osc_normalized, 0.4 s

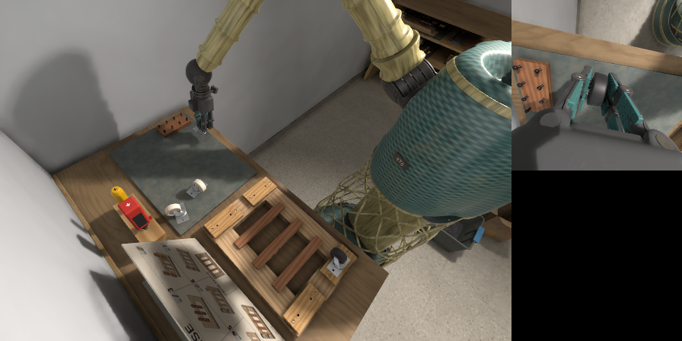R 725 -476 946, 1 0 -100, -34 94 -1, 26. Base. Camera 821 259 1652, -25 -52 -81, -94 33 8

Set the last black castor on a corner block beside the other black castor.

[-0.201, 0.594, 0.036, -0.006, 0.009, 0.354, 1.00, 0.000, 0.000, 0.000]
